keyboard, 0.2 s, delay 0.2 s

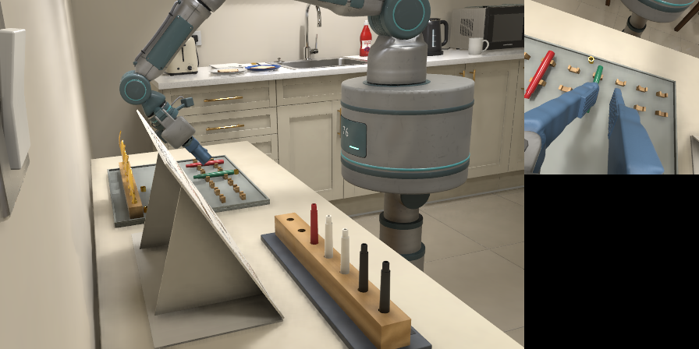R -166 360 1309, 59 78 18, 30 -1 -95, 22. Base. Camera 444, -1 30 95, 100 4 0

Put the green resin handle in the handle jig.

> a3 f5 w5
